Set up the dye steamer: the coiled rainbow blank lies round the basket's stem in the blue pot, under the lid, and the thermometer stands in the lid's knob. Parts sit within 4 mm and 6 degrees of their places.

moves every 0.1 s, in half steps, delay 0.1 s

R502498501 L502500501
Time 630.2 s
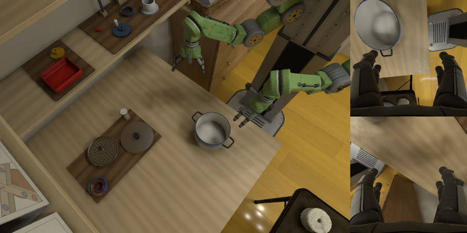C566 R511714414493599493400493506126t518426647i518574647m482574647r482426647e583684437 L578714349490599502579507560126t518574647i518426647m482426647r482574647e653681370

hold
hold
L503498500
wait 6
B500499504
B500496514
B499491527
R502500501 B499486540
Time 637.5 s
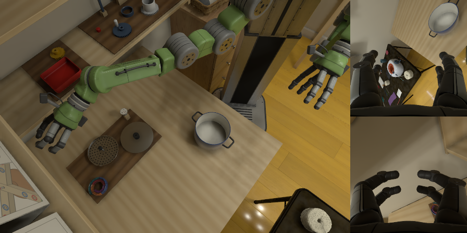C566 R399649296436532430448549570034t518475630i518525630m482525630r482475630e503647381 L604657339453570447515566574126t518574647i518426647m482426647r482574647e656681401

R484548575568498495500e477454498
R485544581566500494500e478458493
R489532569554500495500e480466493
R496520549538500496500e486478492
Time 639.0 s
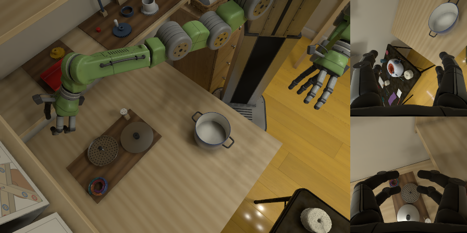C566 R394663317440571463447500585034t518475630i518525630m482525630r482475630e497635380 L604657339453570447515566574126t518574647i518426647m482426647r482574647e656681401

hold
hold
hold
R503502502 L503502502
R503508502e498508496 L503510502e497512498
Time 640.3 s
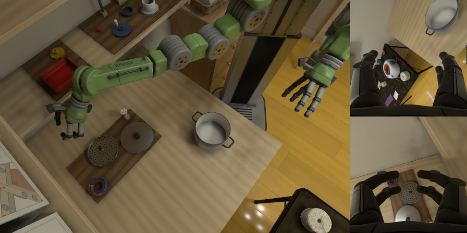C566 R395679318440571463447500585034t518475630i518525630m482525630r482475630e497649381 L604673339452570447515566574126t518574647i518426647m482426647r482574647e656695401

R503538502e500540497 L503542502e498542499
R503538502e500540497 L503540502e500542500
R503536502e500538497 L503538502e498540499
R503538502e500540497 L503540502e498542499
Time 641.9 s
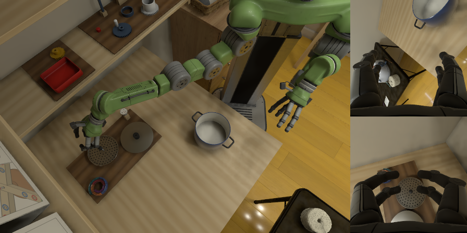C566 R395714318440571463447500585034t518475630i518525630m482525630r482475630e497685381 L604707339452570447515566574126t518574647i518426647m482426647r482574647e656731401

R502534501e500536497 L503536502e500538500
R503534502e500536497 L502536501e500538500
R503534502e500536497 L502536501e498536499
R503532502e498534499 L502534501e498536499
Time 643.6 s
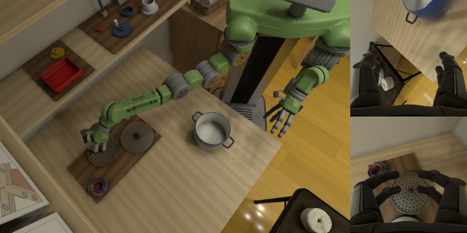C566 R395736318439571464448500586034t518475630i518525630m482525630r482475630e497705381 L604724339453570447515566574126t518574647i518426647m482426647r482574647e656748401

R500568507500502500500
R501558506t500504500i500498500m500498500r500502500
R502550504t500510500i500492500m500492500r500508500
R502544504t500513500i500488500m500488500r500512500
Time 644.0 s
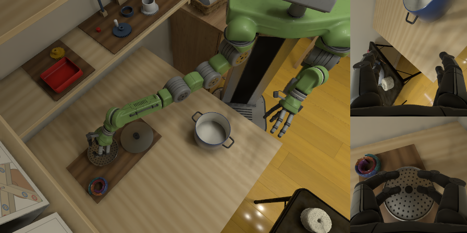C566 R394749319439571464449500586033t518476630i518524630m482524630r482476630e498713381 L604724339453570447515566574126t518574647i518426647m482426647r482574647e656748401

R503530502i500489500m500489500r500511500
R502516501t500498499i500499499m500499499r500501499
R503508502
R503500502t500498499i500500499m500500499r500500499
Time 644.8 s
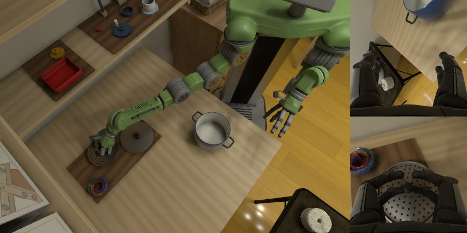C566 R394757320439571464449500586013t518485630i518514630m482514630r482486630e499717382 L604724339453570447515566574126t518574647i518426647m482426647r482574647e656748401

Rt500501500i500499500m500499500r500501500
Rt500499500
Rt500501500i500498500m500498500r500502500
Ri500499501m500499501r500501501
R502494501i500499500m500499500r500501500
R502480501t500501500i500499500m500499500r500501500
R503460502t500501500i500498499m500498499r500502499
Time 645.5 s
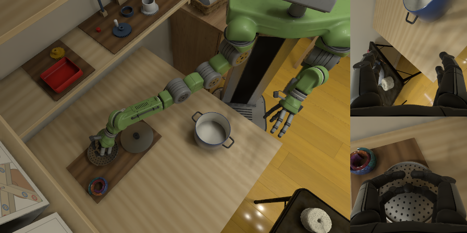C566 R394757320439571464449500586009t518487630i518512630m482512630r482488631e499717382 L604724339453570447515566574126t518574647i518426647m482426647r482574647e656748401

R503438502
R504420501i500501500m500499500r500501500 L503500502
R512408501500498500500i500501501m500500501
R522404501m500500501
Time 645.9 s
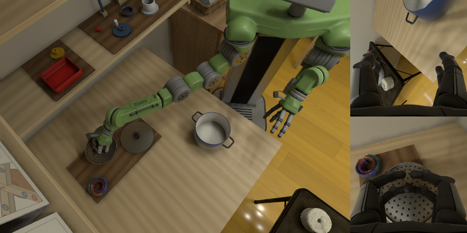C566 R394746320439571464449500586006t518488630i518510630m482511630r482488631e498712382 L604724339453570447515566574126t518574647i518426647m482426647r482574647e656748401

R538416503500496500500m500500499
R555430503500492500500m500499499
R575452503501490498500
R589468503501488498500m500499499r500501499e542540511
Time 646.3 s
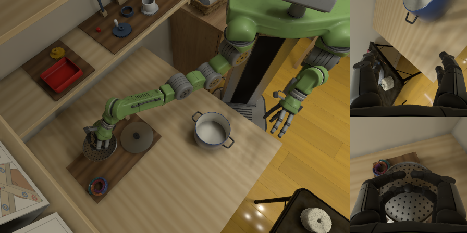C566 R402728319440570462446499584007t518488630i518511631m482512631r482488631e502708382 L604724339453570447515566574126t518574647i518426647m482426647r482574647e656748401

R599484503500486500500
R605494502500486500500
R606498501501486498500
R606500501501486498500
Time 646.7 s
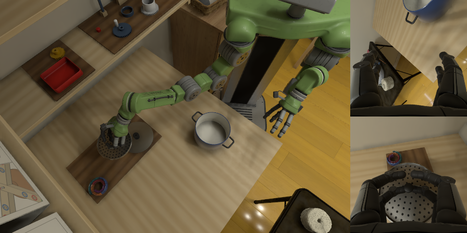C566 R419724320443570457439499579007t518488630i518511631m482512631r482488631e513718385 L604724339453570447515566574126t518574647i518426647m482426647r482574647e655748400

R605498502501484498500m500498499r500501499
R608498502501484498500
R606500501500486497500
R605500502501486496500
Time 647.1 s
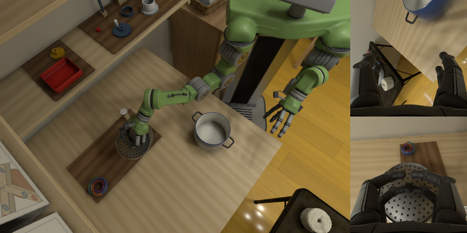C566 R445724319448570451430499572007t518488630i518511631m482512631r482488631e525726389 L604724339453570447515566574126t518574647i518426647m482426647r482574647e655748400

R606500501502484497500
R606498501501484498500
R606500501501486498500
R608500502501486498500
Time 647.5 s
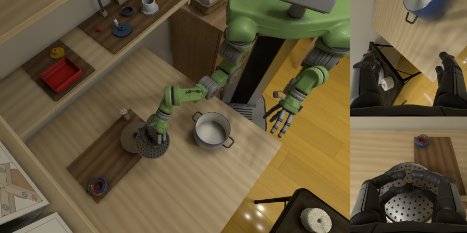C566 R467724319454570446423499564007t518488630i518511631m482512631r482488631e537731394 L604724339453570447515566574126t518574647i518426647m482426647r482574647e655748400

R605500502501484498500
R603500501501484498500r500502499
R596500501501486498500
R586500501501488498500
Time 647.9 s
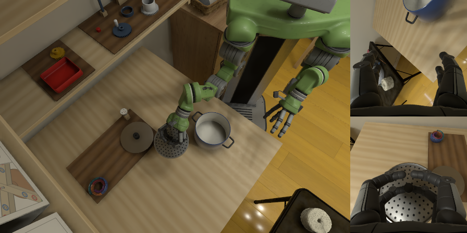C566 R487724319459570442417499556007t518488630i518511631m482512631r482488631e547735399 L604724339453570447515566574126t518574647i518426647m482426647r482574647e655748400

R569500501501490498500
R553500502501492498500
R536500502
R522500501500498497500
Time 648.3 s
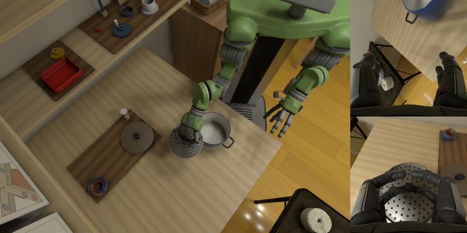C566 R505724319464571439413498549007t518488630i518511631m482512631r482488631e553738401 L604724339453570447515566574126t518574647i518426647m482426647r482574647e655748400

R512498501
hold
hold
Rm500498499
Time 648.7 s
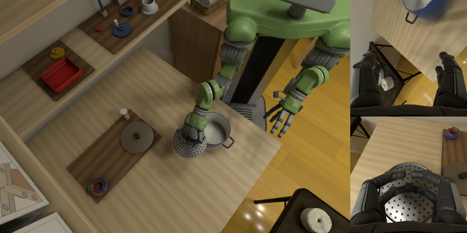C566 R507724319465571438413500549007t518488630i518511631m482512631r482488631e553739401 L604724339453570447515566574126t518574647i518426647m482426647r482574647e655748400

B499501499
B493506492
B482515478
B470525464
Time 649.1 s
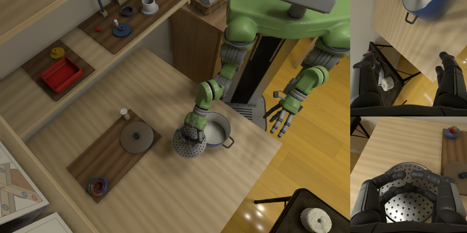C566 R507725320465571439413500549007t518488630i518511631m482511631r482488631e554739402 L604724339452570447516566574126t518574647i518426647m482426647r482574647e656748401

B462532455
B459534453
Rm500499499 B463531456
B471524466
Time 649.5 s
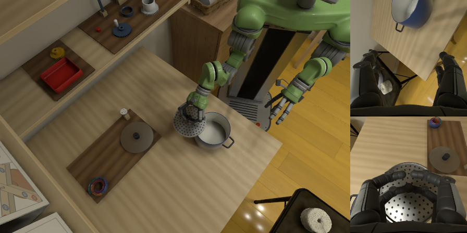C566 R508724345459571443419500558007t518488630i518511631m482511631r482488631e565738424 L607724353447570452523566571126t518574647i518426647m482426647r482574647e666748410

B484514480
hold
hold
Rm500499499
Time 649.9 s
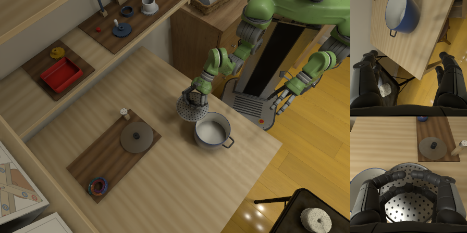C566 R512723364454570446424500565007t518488630i518511631m482512631r482488631e572739434 L611723364443570457529566569126t518574647i518426647m482426647r482574647e672748413

hold
hold
hold
Rm500498499
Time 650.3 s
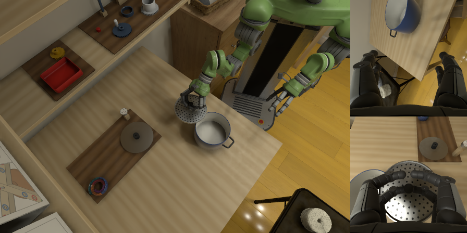C566 R510724363454571446424500565007t518488630i518511631m482512630r482489631e572739434 L609724363443570457529566569126t518574647i518426647m482426647r482574647e671748413

hold
hold
hold
hold
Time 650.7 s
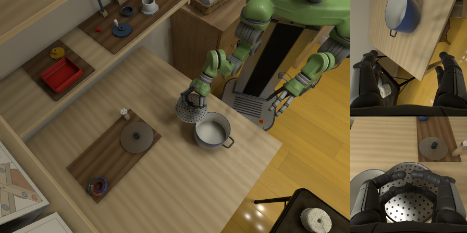C566 R510725363454571447424500565007t518488630i518511631m482511630r482489631e572739434 L609724363443570457529566569126t518574647i518426647m482426647r482574647e672748413

R516498492500496500500e501504496
R531500478500492500500
R545500466500486500500
R554502457500482500500
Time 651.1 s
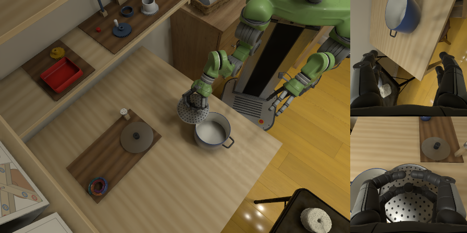C566 R513725360456571445422500563007t518488630i518511631m482511630r482489631e572739433 L609724363443570457529566569126t518574647i518426647m482426647r482574647e672748413

R565502449500480500500
R573502444500478500500
R569504446500478500500
R562508453498480499500
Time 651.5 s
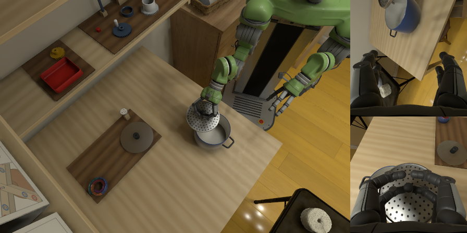C566 R527726349463571440414499551007t518488630i518511631m482511630r482489631e575739431 L609724363443570457529566569126t518574647i518426647m482426647r482574647e672748413

R546516464498486499500
R532526476500490500500
R518540489500494500500
R507550498m500499500
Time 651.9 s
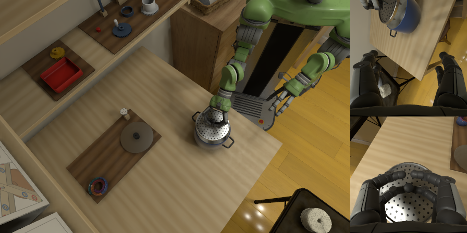C566 R536729341470571436409499542007t518488630i518511631m482511630r482489631e577741429 L609724363443570457529566569126t518574647i518426647m482426647r482574647e672748413

R502554501
R500558503
R500564503
R502566501
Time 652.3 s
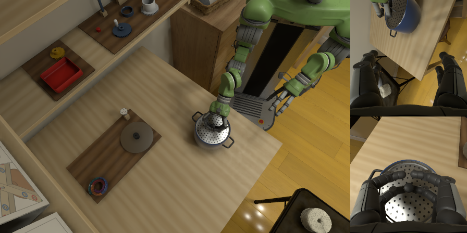C566 R538740340471571436408499540007t518488630i518511631m482512631r482489631e579747434 L609724363443570457529566569126t518574647i518426647m482426647r482574647e672748413

R503558502
R503546502m500499499
R500530503
R502518501t500497501i500503500m500502499r500498499
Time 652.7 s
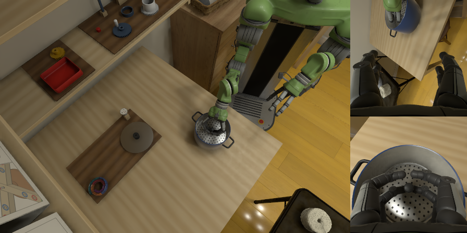C566 R538755340471571436408499540007t518488630i518511631m482512631r482489631e582753439 L609724363443570457529566569126t518574647i518426647m482426647r482574647e672748413

R502506501t500492501i500509500m500509499r500491499
R502502501t500489501i500512500m500514499r500486499
Rt500491500m500513499r500488500
Rt500495500m500506500r500494501
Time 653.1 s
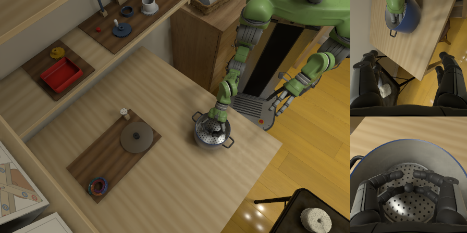C566 R538757340471571435408499540021t518481631i518518631m482518630r482482630e582754440 L609724363443570457529566569126t518574647i518426647m482426647r482574647e672748413

Rm500501501
hold
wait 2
R499500502
R498500503
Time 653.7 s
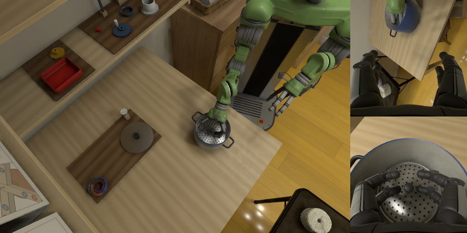C566 R538757340471571436408499540031t518476631i518524631m482524631r482476631e582754440 L609724363443570457529566569126t518574647i518426647m482426647r482574647e671748413

hold
hold
hold
R502476501
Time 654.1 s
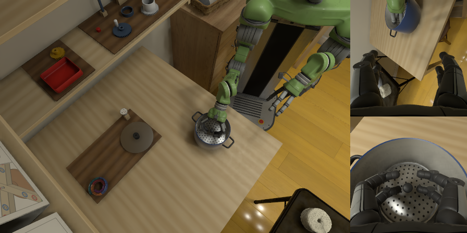C566 R538758340471571436408499540031t518476631i518524631m482524631r482476631e582754440 L609724363443570457529566569126t518574647i518426647m482426647r482574647e671748413

R499452502
R493430502
R484420505500502500500t500498500i500502500m500502500r500498500e480468466
R465426511500506500500t500492501i500508500m500508500r500493500e474474461
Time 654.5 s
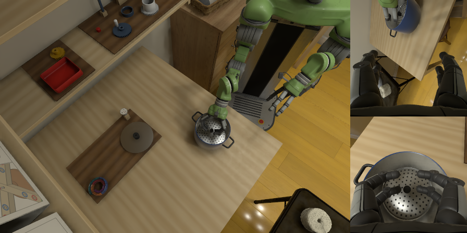C566 R536746340471571435408499540032t518476631i518524631m482524631r482476631e580751437 L609724363443570457529566569126t518574647i518426647m482426647r482574647e671748413

R442442515500510500500t500489504i500513506m500512506r500488506e467482464
R419466520499514502500t500490505e466488475
R403484523499518502500r500493505e466492485
R399494525499518502500e464494491
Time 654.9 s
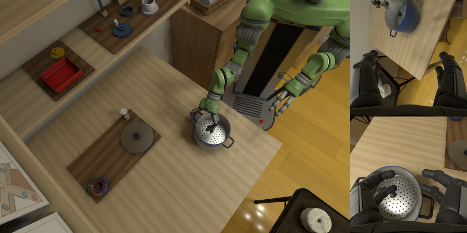C566 R525737343467571437411499546052t518466634i518534635m482534635r482466635e574746430 L609724363443570457529566569126t518574647i518426647m482426647r482574647e671748413

R399498525498518503500e465494494
R397500526498518503500e465494494
R397500526498518503500e462492492
R397500526499520502500e459492492
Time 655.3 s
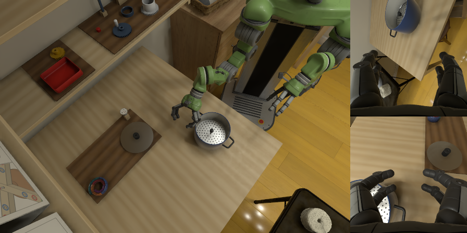C566 R499736349457570442419499559056t518464636i518537637m482536637r482464637e566744428 L609724363443570457529566569126t518574647i518426647m482426647r482574647e672748413

R397498526498520503500e457492491
R398498524498518503500e454490491
R398500524498518503500e454488491
R398500524498518503500e453486493
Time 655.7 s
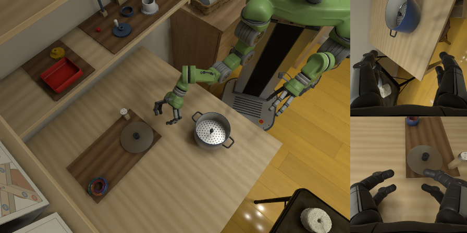C566 R477736355450569448428499569057t518464636i518537637m482536637r482464637e556742426 L609724363443570457529566569126t518574647i518426647m482426647r482574647e671748413

R398500524498518503500e452484492
R398498524498520503500e452480492
R398498524498520503500e452478492
R398500524498518503500e449476492
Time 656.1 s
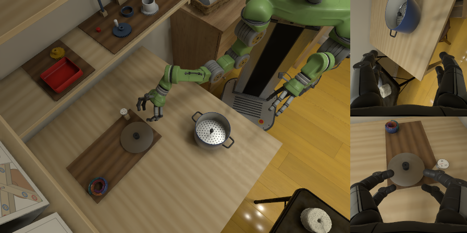C566 R454736360442568454438500578057t518464636i518537637m482536637r482464637e545737424 L609724363443570457529566569126t518574647i518426647m482426647r482574647e672748413

R398500524498518503500e448472494
R402498522498518503500e449468492
R407498521499518504500e452468492
R423498520499514504500e459470495
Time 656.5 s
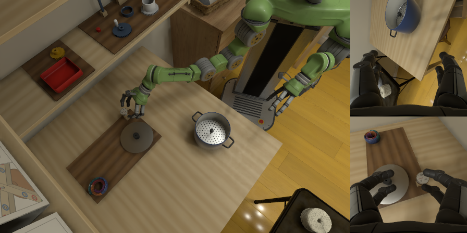C566 R431737365437567461448500586057t518464636i518537637m482536637r482464637e533730422 L609724363443570457529566569126t518574647i518426647m482426647r482574647e672748413

R442498515499510502500e468476496
R464498508499508502500
R480498503
hold
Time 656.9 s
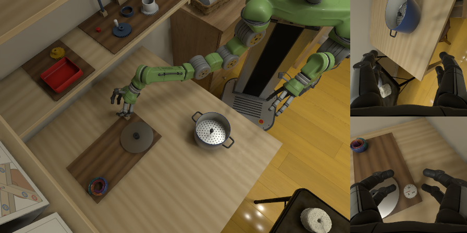C566 R420737368434567466455500589057t518464636i518537637m482536637r482464637e526724422 L609724363443570457529566569126t518574647i518426647m482426647r482574647e672748413

hold
hold
R502498501
R500500500t500499501i500501502m500502502r500498502
R497510498499494502500
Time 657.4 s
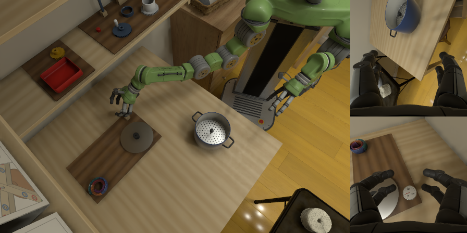C566 R419737368433566466455500589057t518464636i518537637m482536637r482464637e525724421 L609724363443570457529566569126t518574647i518426647m482426647r482574647e672748413

R493524492498486503500
R487536491498480503500t500499501
R485542489498480503500t500499501
R492550491499486502500t500499501
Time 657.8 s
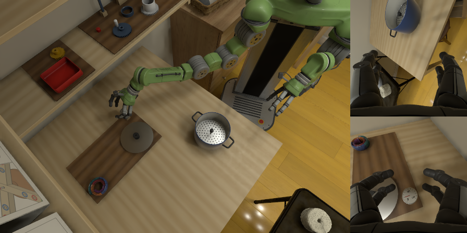C566 R417742366436565459447500585059t518463637i518538639m482538638r482462639e524726423 L609724363443570457529566569126t518574647i518426647m482426647r482574647e672748413

R498558496500492503500
R500560500
R502554501t500502498i500498496m500497496r500503496
R502536501t500509492i500492492m500491492r500509492
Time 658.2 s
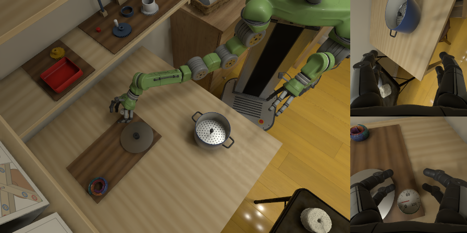C566 R415754365438564455441499581060t518462638i518538639m482538638r482462639e523730424 L609724363443570457529566569126t518574647i518426647m482426647r482574647e672748413

R503522502t500512493i500489493m500488493r500512493
R503508502i500489495m500489495r500511495
Ri500491498m500491498r500509498
Rt500502499i500489499m500489499r500511499
